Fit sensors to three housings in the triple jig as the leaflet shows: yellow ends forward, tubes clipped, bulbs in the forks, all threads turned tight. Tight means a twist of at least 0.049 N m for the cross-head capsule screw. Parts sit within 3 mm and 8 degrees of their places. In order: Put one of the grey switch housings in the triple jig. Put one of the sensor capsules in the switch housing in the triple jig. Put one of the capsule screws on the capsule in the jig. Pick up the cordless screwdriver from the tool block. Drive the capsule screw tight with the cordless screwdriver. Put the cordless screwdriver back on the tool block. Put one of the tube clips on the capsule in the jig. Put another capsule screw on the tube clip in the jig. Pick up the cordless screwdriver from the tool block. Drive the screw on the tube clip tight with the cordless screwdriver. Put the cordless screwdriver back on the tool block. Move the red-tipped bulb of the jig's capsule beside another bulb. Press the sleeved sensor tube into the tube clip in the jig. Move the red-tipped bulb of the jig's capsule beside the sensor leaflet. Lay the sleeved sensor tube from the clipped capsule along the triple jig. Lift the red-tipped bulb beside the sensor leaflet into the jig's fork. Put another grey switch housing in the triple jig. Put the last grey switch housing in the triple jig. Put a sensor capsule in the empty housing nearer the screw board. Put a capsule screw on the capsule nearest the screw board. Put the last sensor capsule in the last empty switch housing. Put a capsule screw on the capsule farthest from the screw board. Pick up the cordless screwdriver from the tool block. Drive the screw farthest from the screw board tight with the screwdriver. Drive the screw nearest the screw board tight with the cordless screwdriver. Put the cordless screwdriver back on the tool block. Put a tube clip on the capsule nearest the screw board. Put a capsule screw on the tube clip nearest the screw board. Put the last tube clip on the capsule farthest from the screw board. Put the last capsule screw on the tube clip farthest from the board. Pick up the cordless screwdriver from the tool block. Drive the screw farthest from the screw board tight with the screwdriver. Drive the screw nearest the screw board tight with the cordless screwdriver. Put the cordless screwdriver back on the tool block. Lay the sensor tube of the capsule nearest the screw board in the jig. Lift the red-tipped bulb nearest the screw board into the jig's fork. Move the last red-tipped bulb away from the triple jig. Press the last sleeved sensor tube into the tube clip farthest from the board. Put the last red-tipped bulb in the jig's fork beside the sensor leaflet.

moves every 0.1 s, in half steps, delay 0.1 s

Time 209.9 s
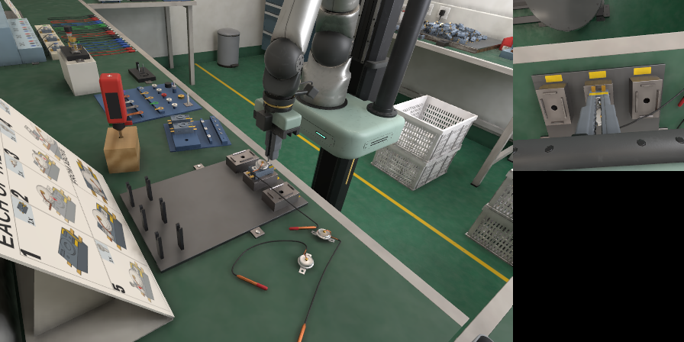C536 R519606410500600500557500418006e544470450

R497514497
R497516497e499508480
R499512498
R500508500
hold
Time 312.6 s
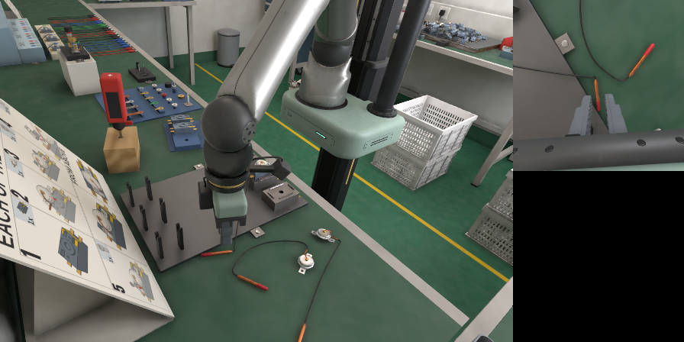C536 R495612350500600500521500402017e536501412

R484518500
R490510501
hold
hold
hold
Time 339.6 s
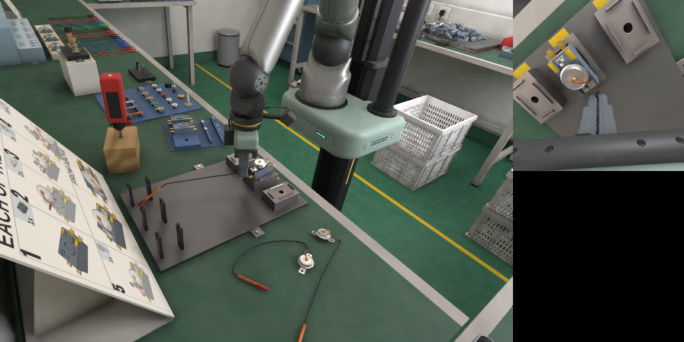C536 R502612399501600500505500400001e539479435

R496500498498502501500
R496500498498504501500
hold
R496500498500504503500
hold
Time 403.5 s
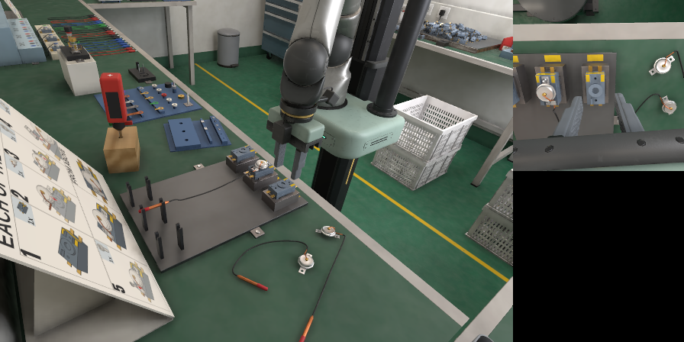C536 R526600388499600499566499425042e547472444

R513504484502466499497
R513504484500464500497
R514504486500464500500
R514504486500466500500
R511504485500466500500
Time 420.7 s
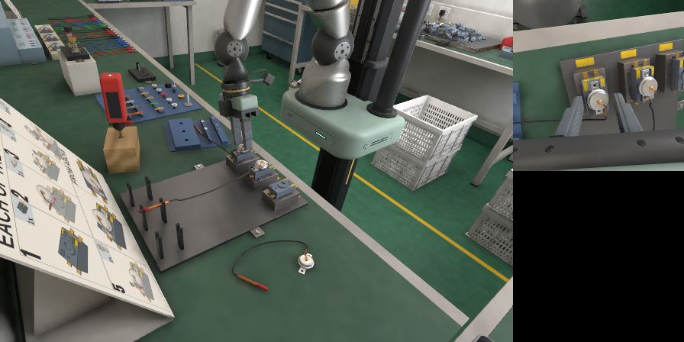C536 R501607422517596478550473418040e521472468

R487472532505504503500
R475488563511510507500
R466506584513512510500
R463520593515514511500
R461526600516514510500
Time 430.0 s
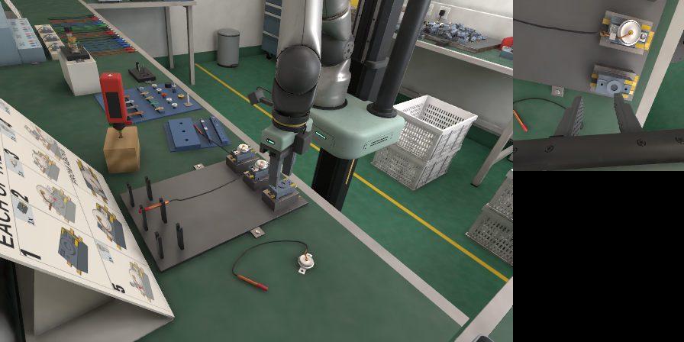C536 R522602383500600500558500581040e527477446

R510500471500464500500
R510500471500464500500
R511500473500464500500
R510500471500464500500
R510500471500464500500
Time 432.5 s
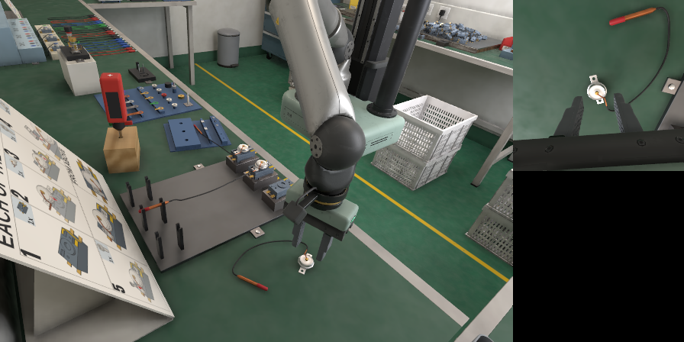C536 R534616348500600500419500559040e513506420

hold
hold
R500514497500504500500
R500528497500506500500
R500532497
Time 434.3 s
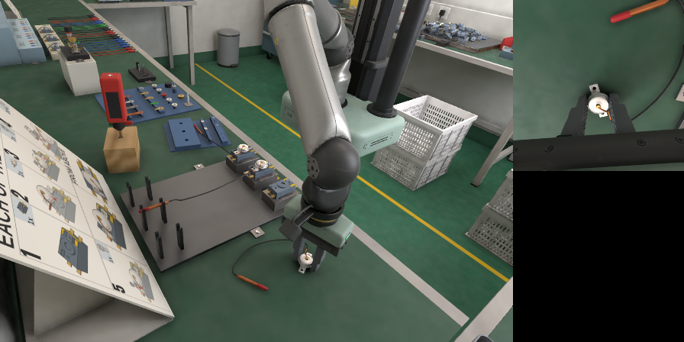C536 R534622347500600500421500562029e513510417

R500412500
R500398500
R500394500
R498394501
R500394500
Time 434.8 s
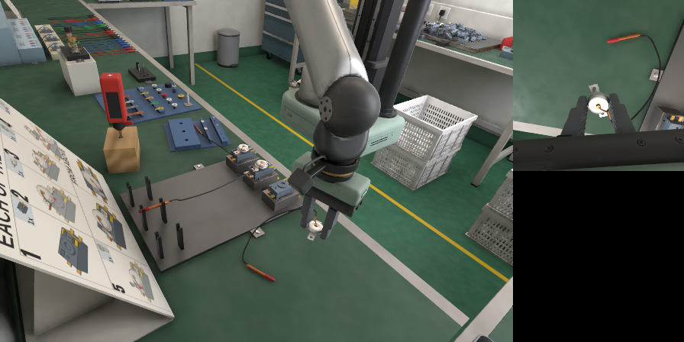C536 R534597347500600500421500562029e515498426

R500394500500502500500
R498396501500504500500
R499400506500512500500
R499412508502522499500
R497442513502532499500
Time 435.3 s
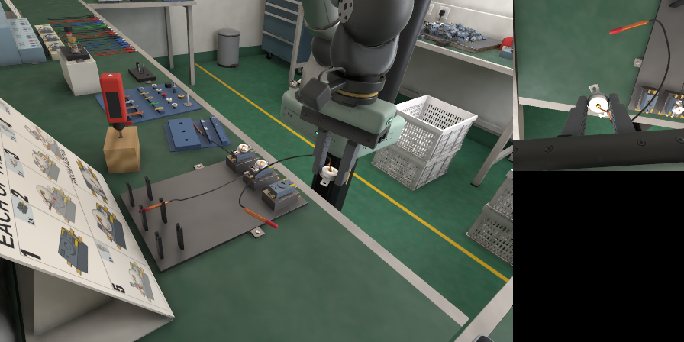C536 R534568348500600499424500565029e520487435

R496472514500536500500
R494488515500536500500
R496492514500536500500
R496496514501536502500
R499496514501536502500
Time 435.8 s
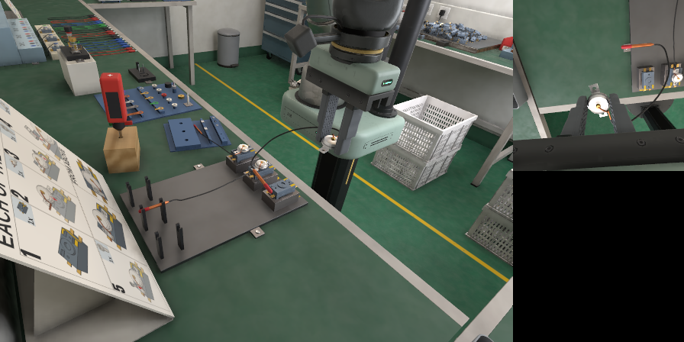C536 R533559351500600500449500586029e524482440

R497494515500536500500
R497494515500536500500
R497494515500536500500
R497494515500536500500
R494494515500534500500
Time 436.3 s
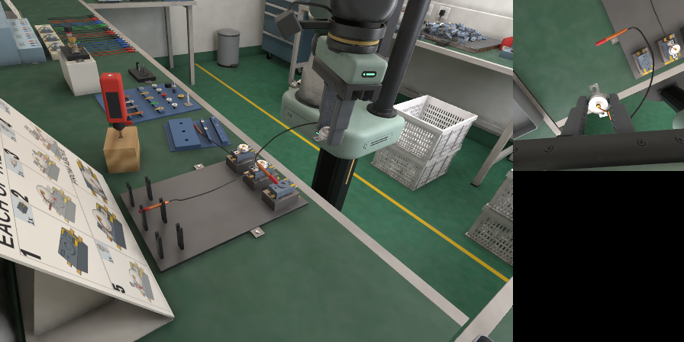C536 R533558355500600500482500598029e528478443

R496494514500534500500
R496496514502536499500
R497494515502536499500
R497494515500536500500
R497494515500536500500
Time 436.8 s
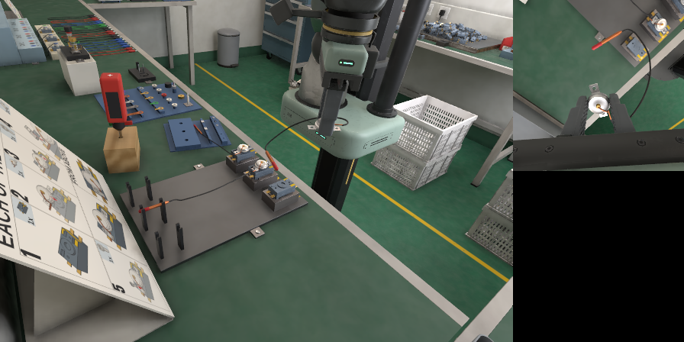C536 R531556360500600500517500599029e531475447

R497494515500536500500
R496496514500536500500
R499494514500536500500
R497494515501536502500
R497494515500536500500
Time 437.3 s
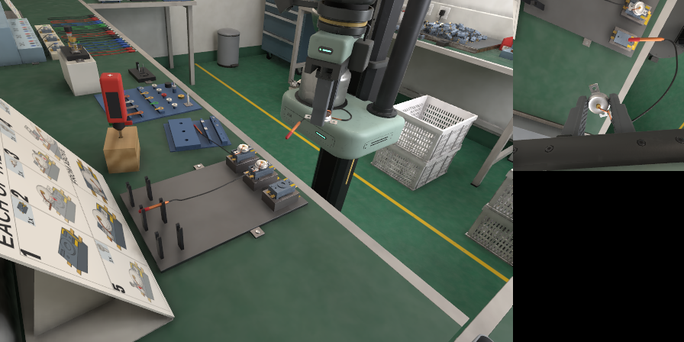C536 R531555364500600500550500587029e535472451

R497494515500536500500
R496494514502536499500
R499494514502536499500
R496496514500534500500
R496496514500532500500
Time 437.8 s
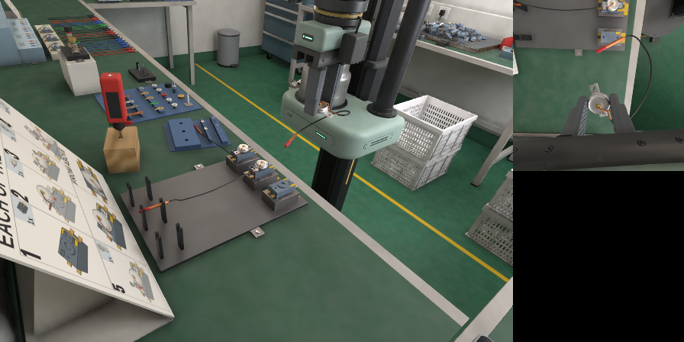C536 R530553368501600500577499564029e539470454

R498496510500520500500
R500498503
hold
hold
hold
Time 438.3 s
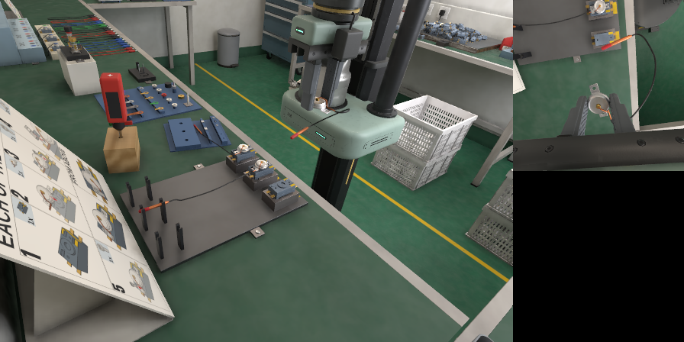C536 R529553370500600500586500551029e540469456

R498498507500516500500
R497496513500532500500
R497494515500536500500
R497494515502536499500
R496494514502536499500
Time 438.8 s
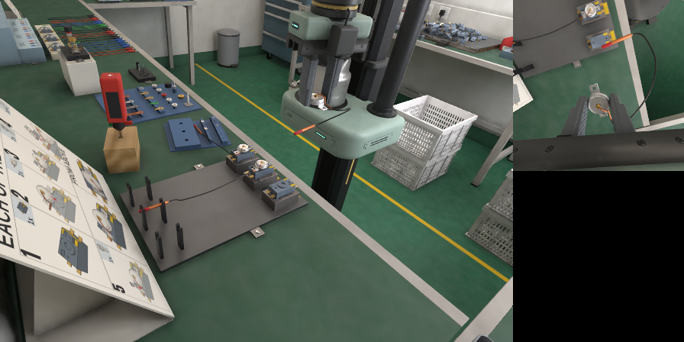C536 R529552372500600500594500534029e542468458

R496494514500536500500
R497494515500536500500
R497494515500536500500
R497494515500536500500
R497494515500536500500
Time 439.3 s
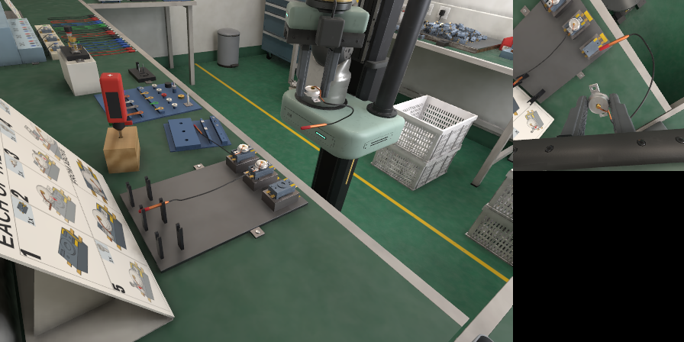C536 R528550376501600500600499500029e545467461

R496494514500536500500
R497496513502536499500
R497496515502536499500
R497494515500536500500
R497492515500536500500
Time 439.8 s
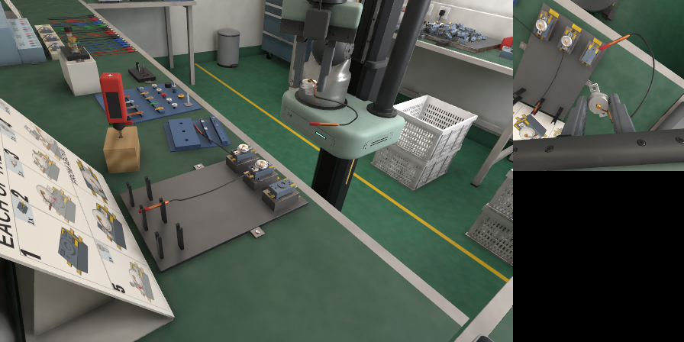C536 R527549380501600500594499465029e548465465

R496494514500536500500
R496496514500536500500
R497494515500536500500
R497494515500536500500
R496496514500536500500
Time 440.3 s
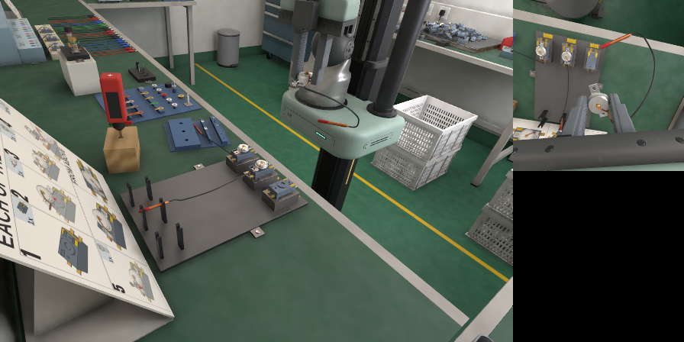C536 R526547384501600499576499435029e551464468

R496496514500536500500
R497500515500534500500
R499520514500532500500
R497544513502530499500
R496564508500520500500
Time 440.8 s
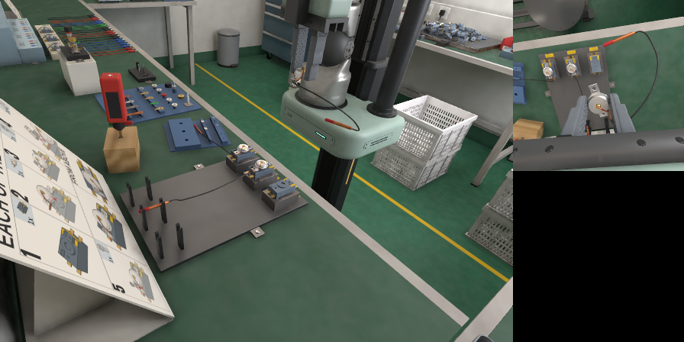C536 R525548388500600499550499413029e553464471

R498576504500512500500
R501578502
R500576500
R500572500
R500572500
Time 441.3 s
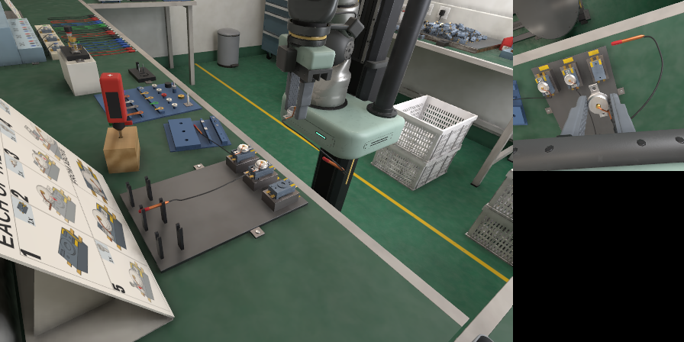C536 R525568389501600500540499408029e548465465

R500574500
R500574500
R500572500
R500572500
R500574500
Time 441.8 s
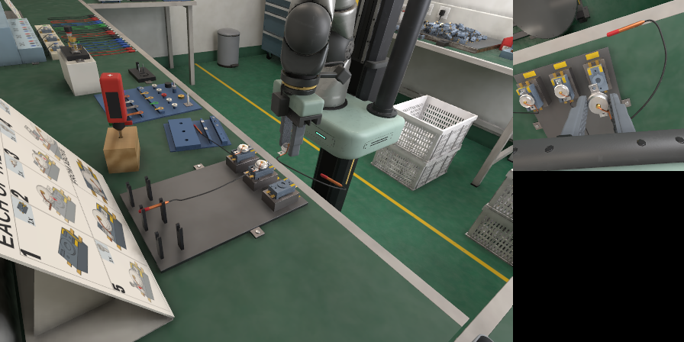C536 R525589389501600500540499408029e540469455

R500572500
R500560500e472524463
R500546500
R500526500
hold
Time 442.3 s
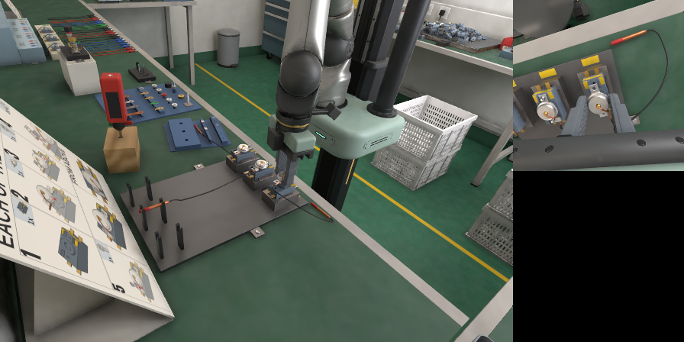C536 R525607389501600500540499408029e533476444

hold
hold
hold
R500500500501500502500
R498500501503502503500
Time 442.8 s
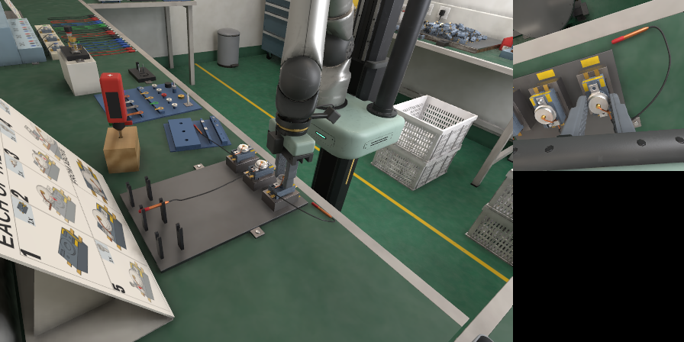C536 R525608389500600499540499408029e533476443

R498502501504502502500
R500502500504502502500
hold
hold
R498504501
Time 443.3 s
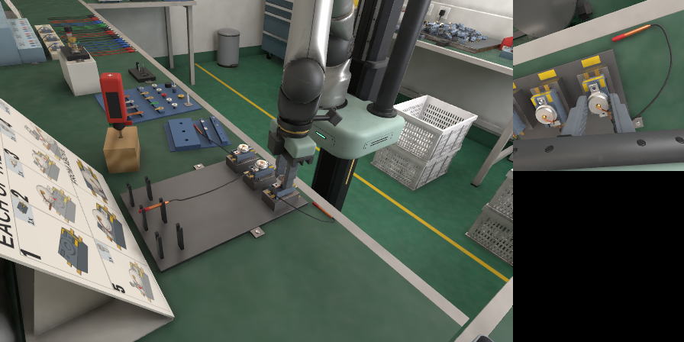C536 R525608389499600502539502408029e534477442

R500508500
R500512500
R500510500
R500506500
hold
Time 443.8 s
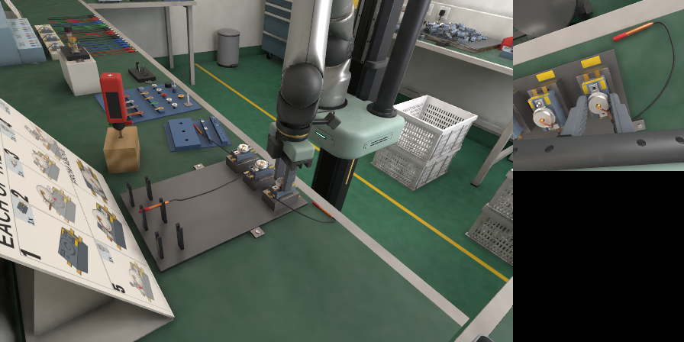C536 R524610390499600502539502408029e533478440

hold
R500502500500500500513
hold
hold
hold
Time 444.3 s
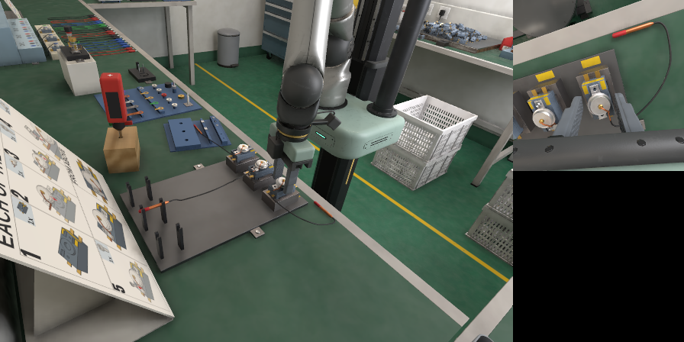C536 R524610390498600502539502408042e533478440

R500490500
R500476500
R495466512
R484462531
R471470556499502498500
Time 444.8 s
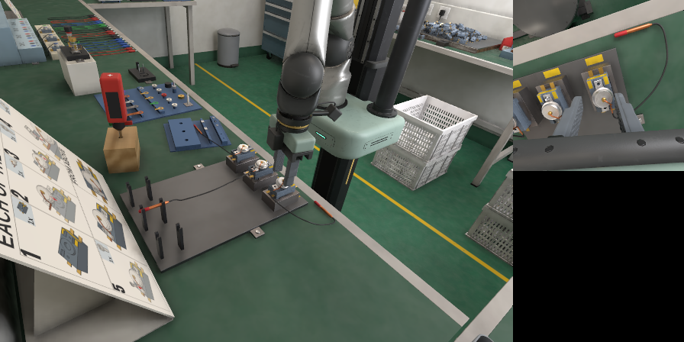C536 R524605392498600502539502408042e535475444

R460486577
R454498588500502500500
R454500591500502500500
R454500591500502500474
R454500591500502500500
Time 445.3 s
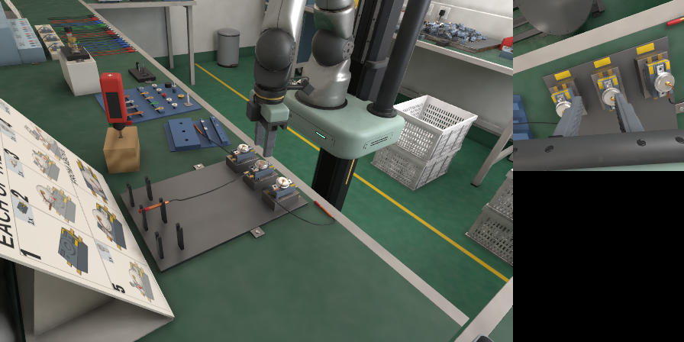C536 R512602414499600501537501407042e535469459

R454500591
R454500591500502500500
R454502591
R455502593502502499500
R454500591
